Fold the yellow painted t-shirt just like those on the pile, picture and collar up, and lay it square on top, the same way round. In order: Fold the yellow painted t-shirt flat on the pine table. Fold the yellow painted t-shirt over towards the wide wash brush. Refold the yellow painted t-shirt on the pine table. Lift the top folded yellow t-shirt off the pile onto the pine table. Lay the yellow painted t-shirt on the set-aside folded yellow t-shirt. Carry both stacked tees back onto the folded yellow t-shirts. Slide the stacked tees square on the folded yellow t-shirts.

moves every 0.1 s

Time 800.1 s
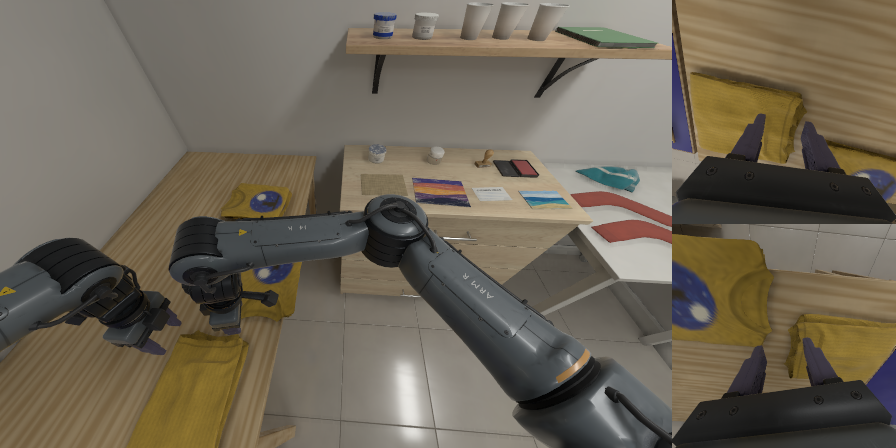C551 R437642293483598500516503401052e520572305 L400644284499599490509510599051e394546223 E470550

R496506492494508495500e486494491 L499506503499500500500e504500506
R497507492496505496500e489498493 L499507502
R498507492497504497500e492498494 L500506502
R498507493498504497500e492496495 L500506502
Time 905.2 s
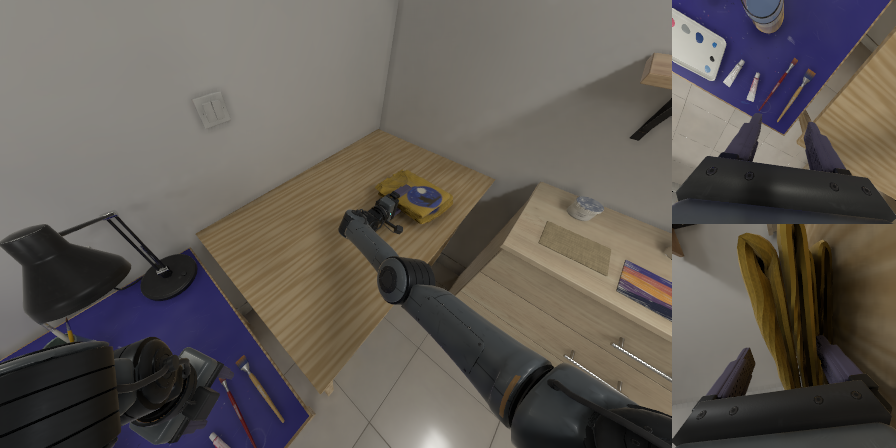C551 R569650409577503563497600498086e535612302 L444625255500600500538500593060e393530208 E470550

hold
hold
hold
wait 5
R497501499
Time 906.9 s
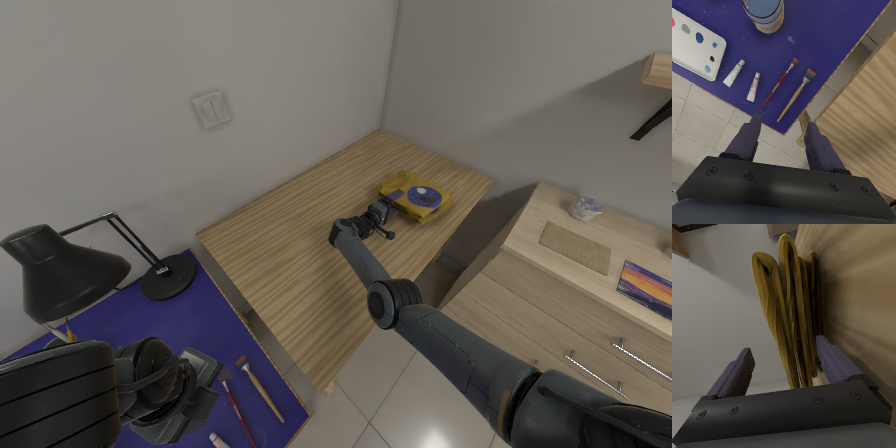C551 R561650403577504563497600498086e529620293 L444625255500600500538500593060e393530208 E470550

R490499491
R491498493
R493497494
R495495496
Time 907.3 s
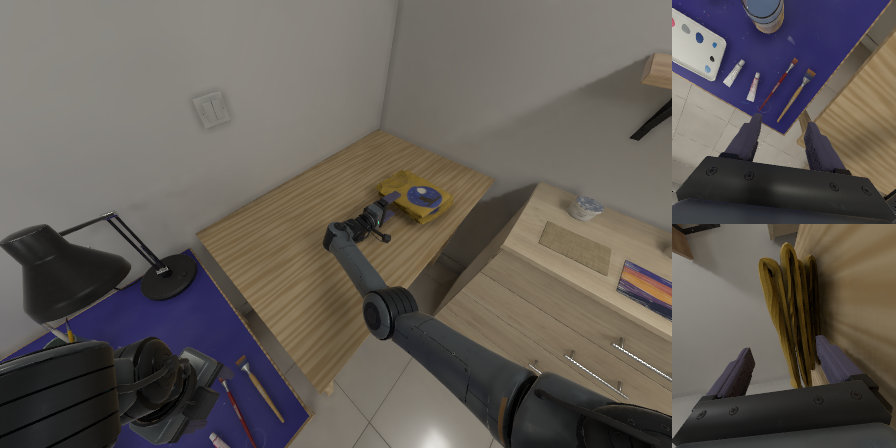C551 R556649399577504563497600498086e527623289 L444625255500600500538500593060e393530208 E470550

R497494497
R499492499
R500492500
R500494500
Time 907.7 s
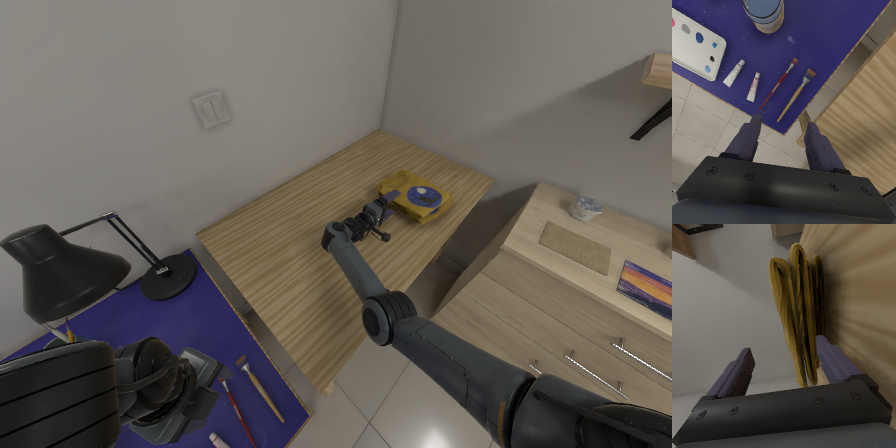C551 R555647398577504563497600498086e527625287 L444625255500600500538500593060e393530208 E470550

R500496500
hold
R500499501
hold
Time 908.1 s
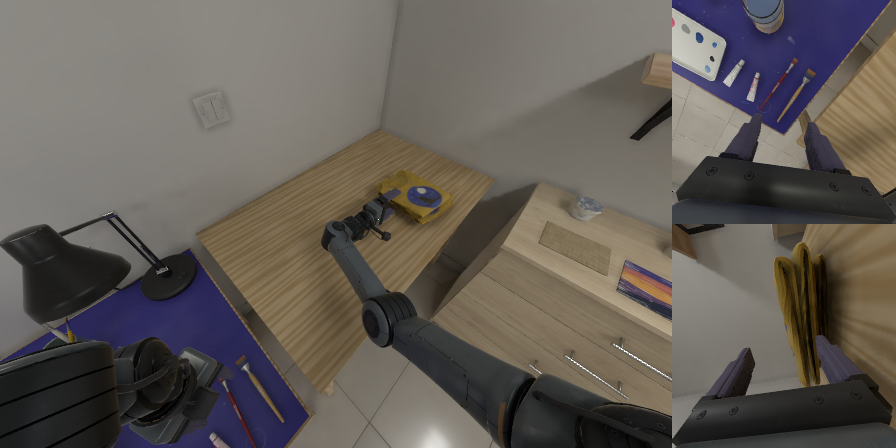C551 R555645398577504563497600498086e526625287 L444625255500600500538500593060e393530208 E470550

hold
R501500500
hold
R501500501
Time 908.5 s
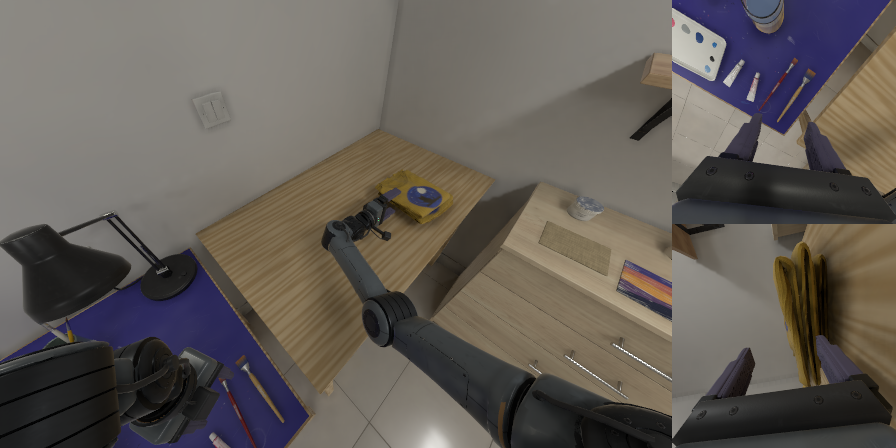C551 R556645398577503563497600498086e527625287 L444625255500600500538500593060e393530208 E470550

R501499501
R502499501
R502500501
R502500501
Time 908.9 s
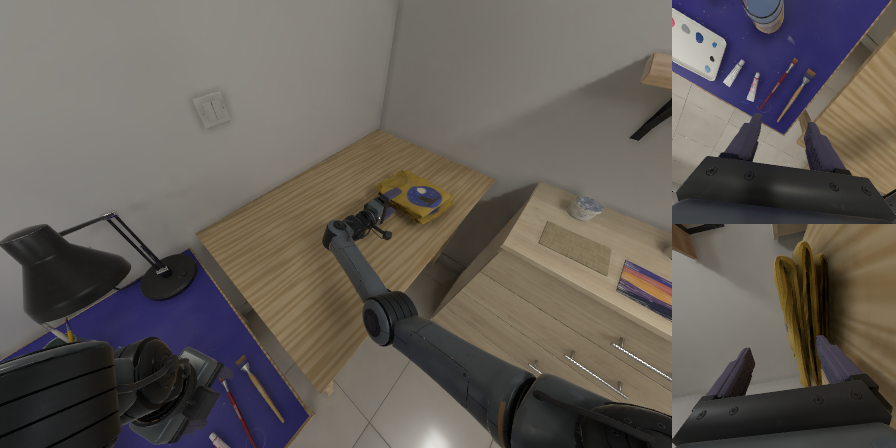C551 R556645399577503563497600498086e527625287 L444625255500600500538500593060e393530208 E470550

R501499502
R502499502
R502499502
R502500502
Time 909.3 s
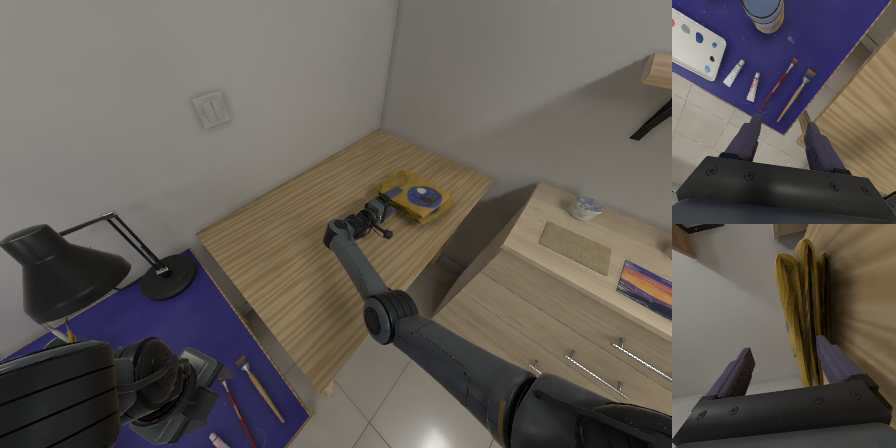C551 R557645399577503563497600498086e527624288 L444625255500600500538500593060e393530208 E470550

R503499502
R503499502
R503500502
R503500502
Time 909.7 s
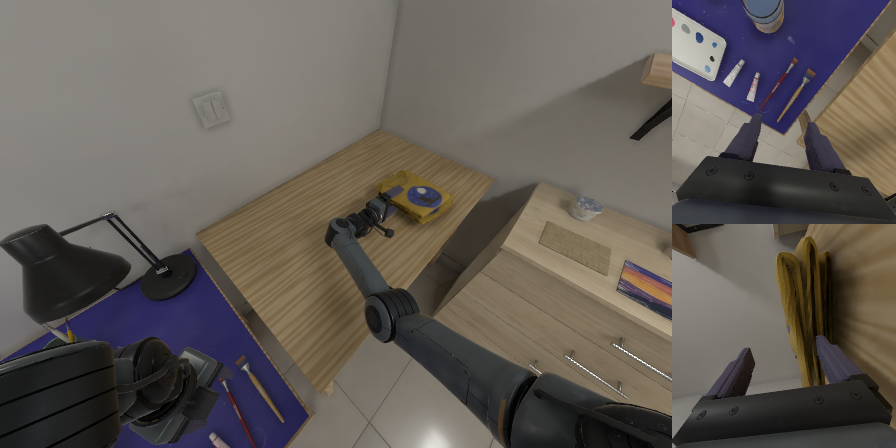C551 R558644400577503563497600498086e528624289 L444625255500600500538500593060e393530208 E470550

R504500503
R505500504
R505500504
R505500504
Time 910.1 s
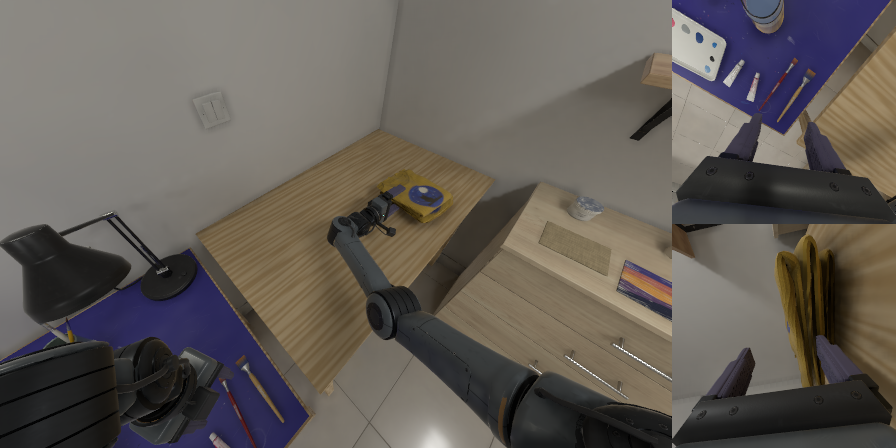C551 R560644402577504563497600498086e529623290 L444625255500600500538500593060e393530208 E470550

R505500504
R506500505
R506500505
R505500504
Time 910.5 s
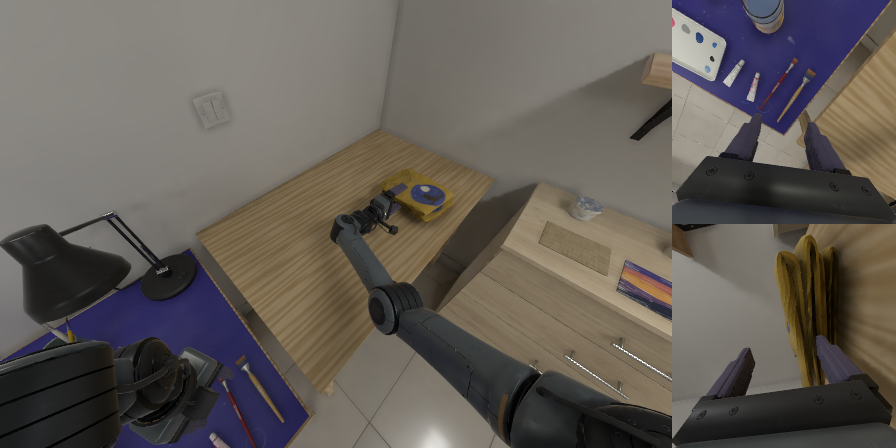C551 R562644404577504563497600498086e530622292 L444625255500600500538500593060e393530208 E470550

R505500504
R505500504
R506500505
R506500505
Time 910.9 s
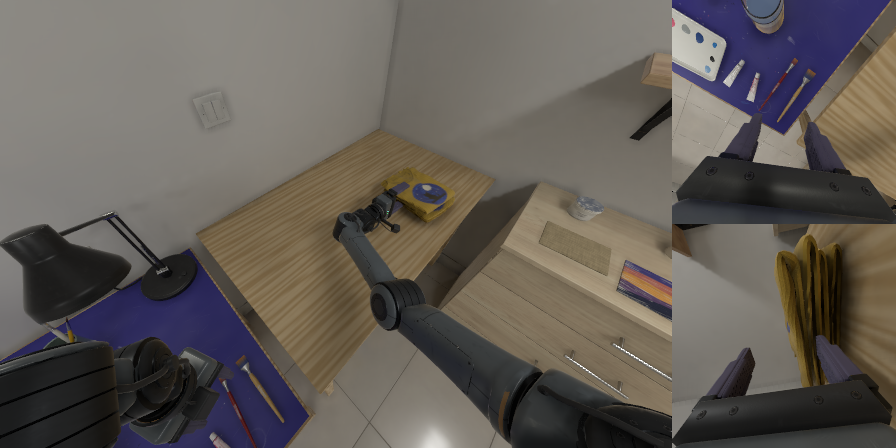C551 R565644406577504563497600498086e531621293 L444625255500600500538500593060e393530208 E470550

R505500504
R505500504
R505500504
R505500504
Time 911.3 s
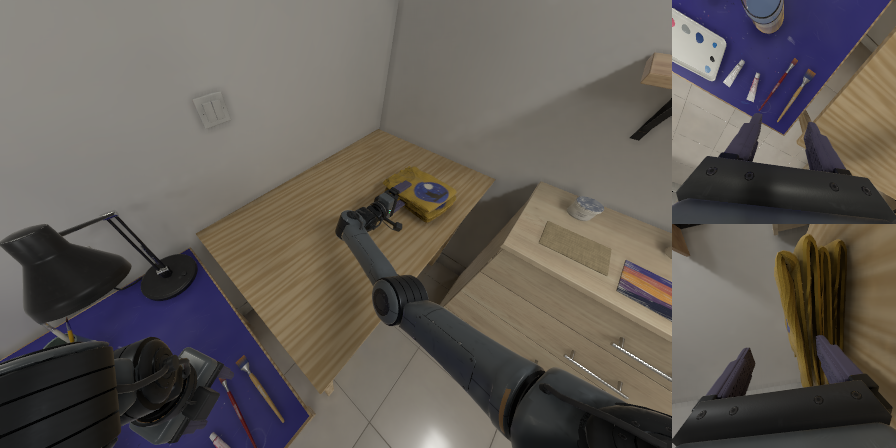C551 R567644407577504563497600498086e533620295 L444625255500600500538500593060e393530208 E470550

R504500504
R504500504
R504500503
R504500503
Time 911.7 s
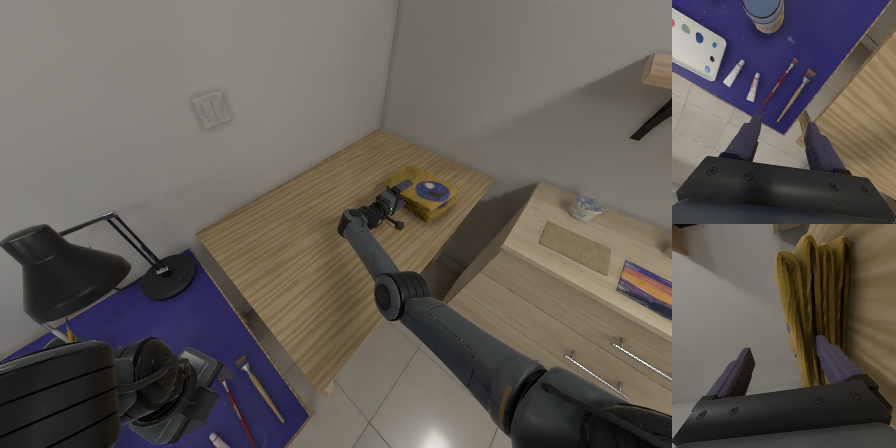C551 R569644409577503563497600498086e534618297 L444625255500600500538500593060e393530208 E470550

R504500503
R504500503
R503500503
R503500503
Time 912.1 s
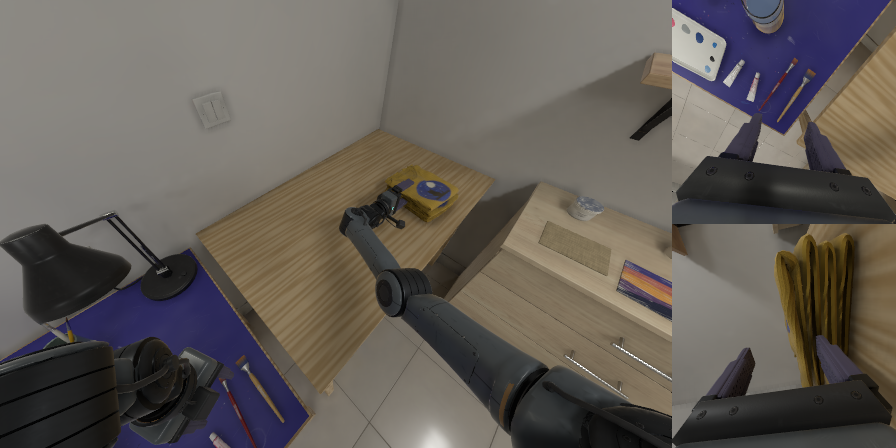C551 R570645410577504563497600498086e534617298 L444625255500600500538500593060e393530208 E470550

R503500502
hold
R501500501
hold
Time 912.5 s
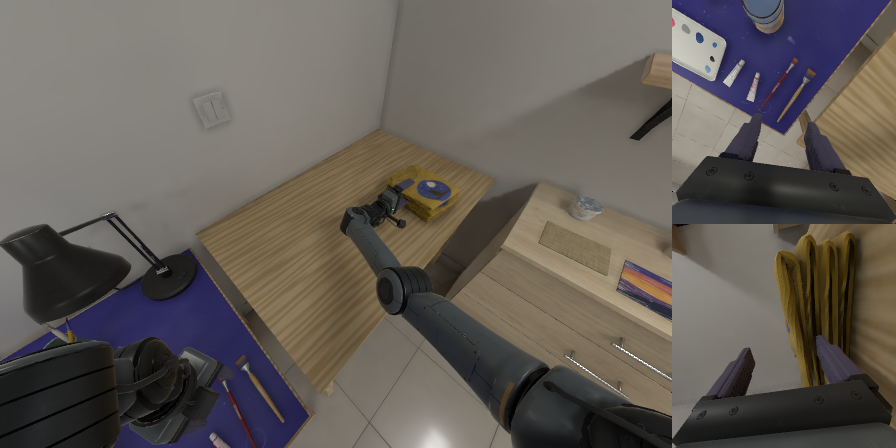C551 R570645410577504563497600498086e535616299 L444625255500600500538500593060e393530208 E470550

hold
R499500498500500500508 L500500500500500500534
R496500496
R494501495
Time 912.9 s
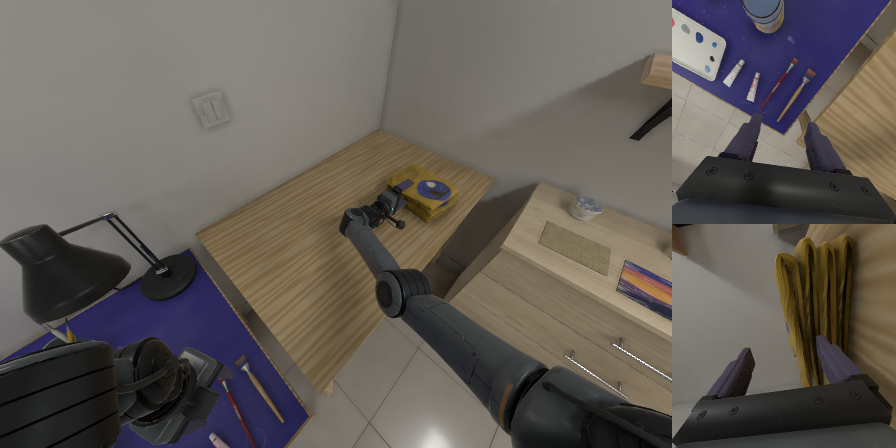C551 R569645409577504563497600498086e534617298 L444625255500600500538500593068e393530208 E470550

R493500495
R493500495
R492500494
R492500493
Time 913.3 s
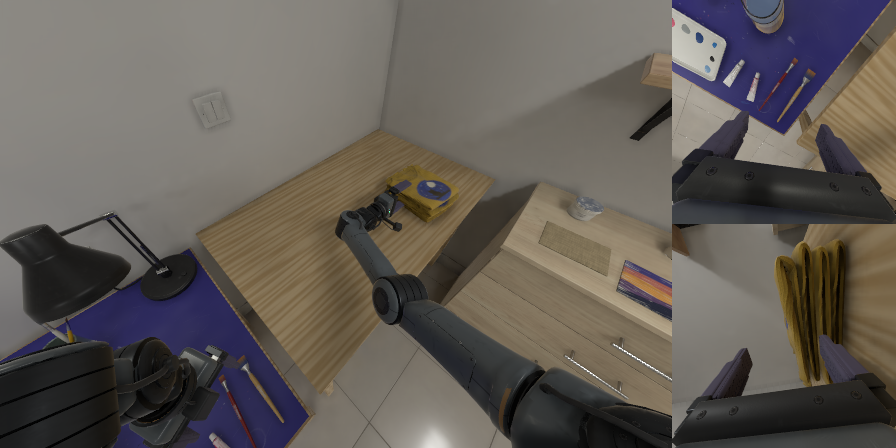C551 R566645407577504563497600498094e533619295 L444625255500600500538500593094e393530208 E470550

R491498492
R491497491
R490497491
R489495490499499500500
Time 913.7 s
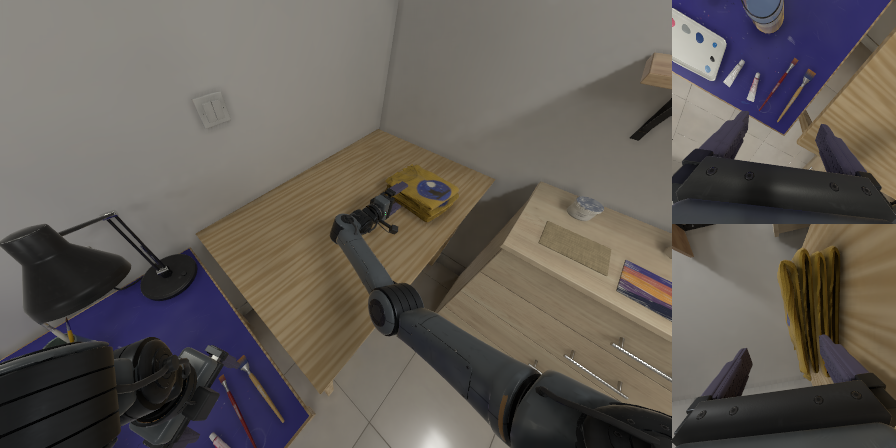C551 R562643403577504563497600498094e530623291 L444625255500600500538500593094e393530208 E470550

R489493489498497501500
R488491487498496502500
R487490486498496502500
R486488486498496502500
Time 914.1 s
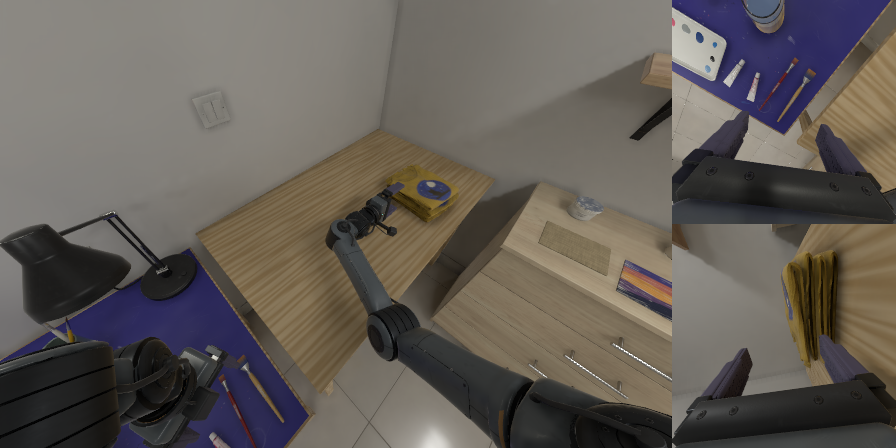C551 R556639397573508568494600494094e529631282 L444625255500600500538500593094e393530208 E470550

R488486486499496502500
R488486486499496502500
R489486485498496502500
R490485486498495502500
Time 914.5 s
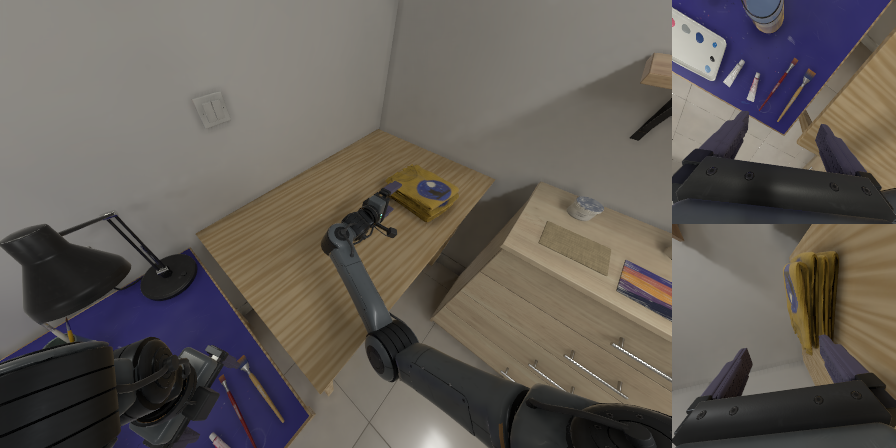C551 R551633391568513572491599491094e528636274 L444625255500600500538500593094e393530208 E470550

R490485486497495502500
R491485486497495502500
R492485487498495502500
R493485488498496502500
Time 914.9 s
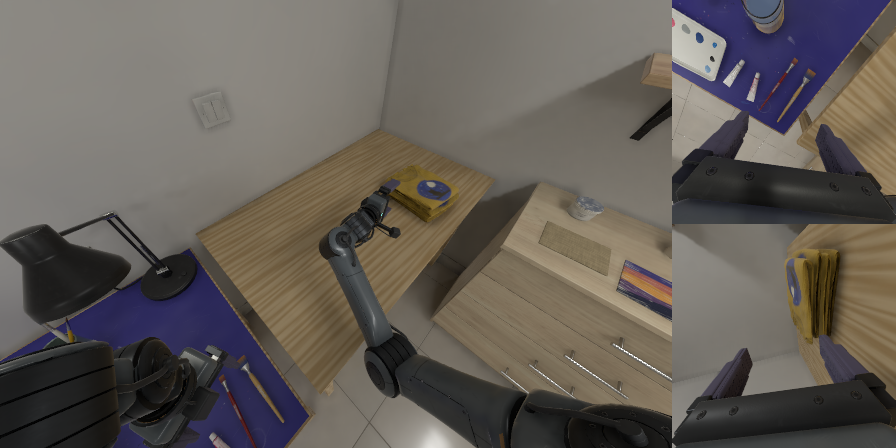C551 R547627386562518576489598486094e528639268 L444625255500600500538500593094e393530208 E470550

R494486488497496502500
R494487489498496502500
R494488490498496501500
R495489490498496501500
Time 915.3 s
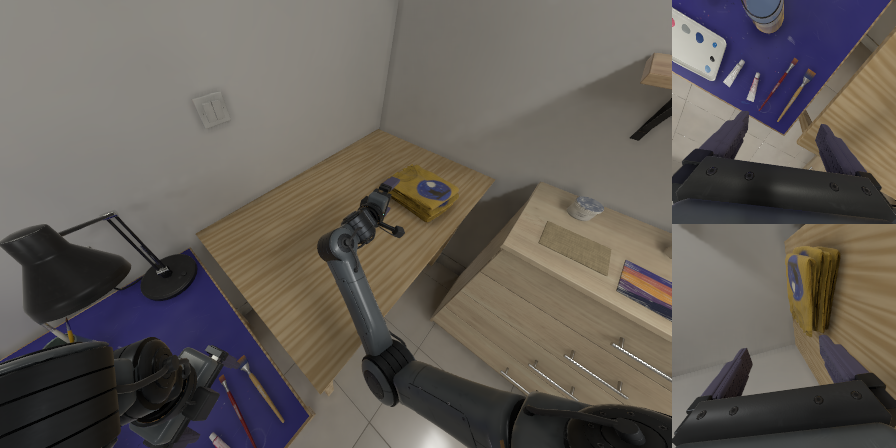C551 R544620380556523580487597481094e526640265 L444625255500600500538500593094e393530208 E470550

R496490492498497501500
R498494495499499501500
hold
hold
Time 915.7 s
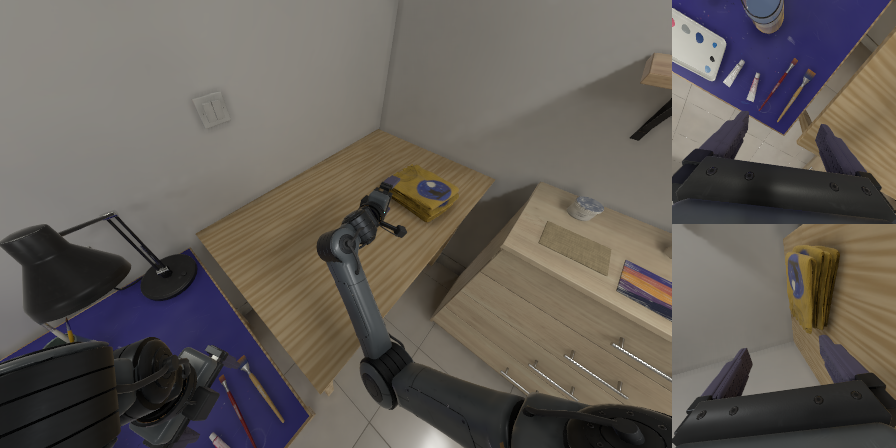C551 R543618378554524581486597480094e525640264 L444625255500600500538500593094e393530208 E470550

hold
hold
hold
hold
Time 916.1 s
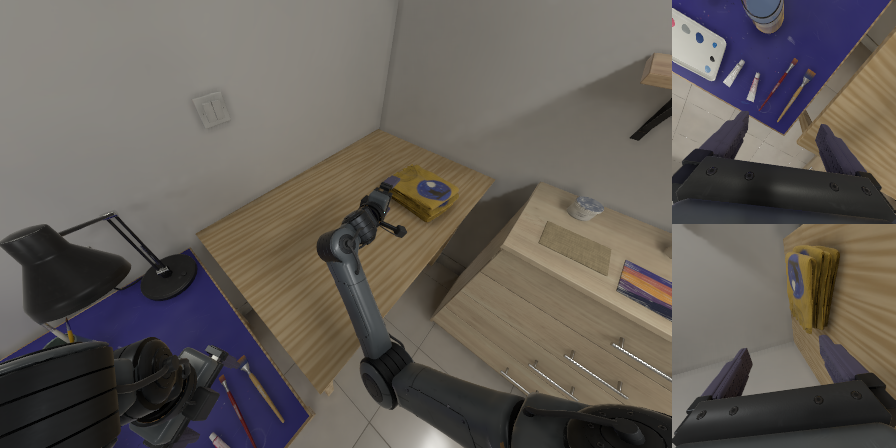C551 R543618378554524581486597480094e525640264 L444625255500600500538500593094e393530208 E470550

hold
hold
hold
hold
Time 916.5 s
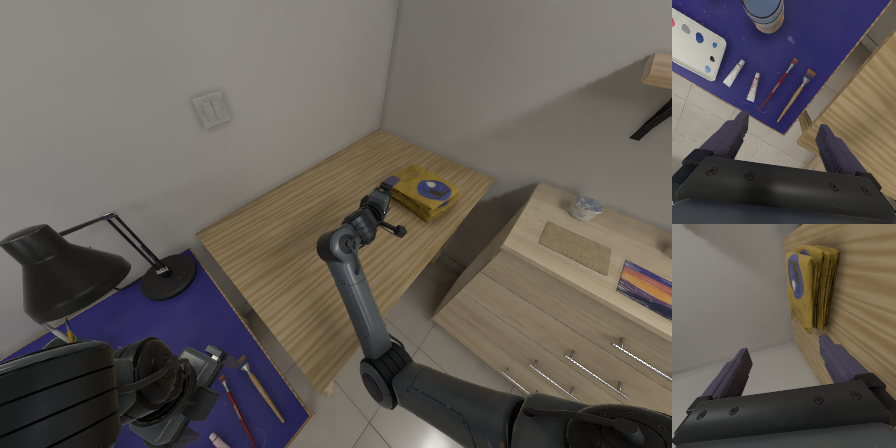C551 R543618378554524581486597480094e525640264 L444625255500600500538500593094e393530208 E470550

done
